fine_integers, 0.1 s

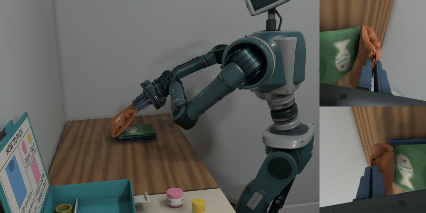R 686 -7 154, 63 55 -55, -43 -34 -84, 2. L 606 92 156, 74 38 -55, 46 31 83, 6. Base. Camera -339 1463 579, 50 -83 -24, -86 -51 -3
68597,-705,15370,-19809,9331,-4768,249,60574,9182,15643,11809,20792,10739,604,0,0,0

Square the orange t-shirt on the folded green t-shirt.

66847,-1746,13920,-19403,9115,-4851,310,59355,8271,14111,11543,20452,11283,396,0,0,1
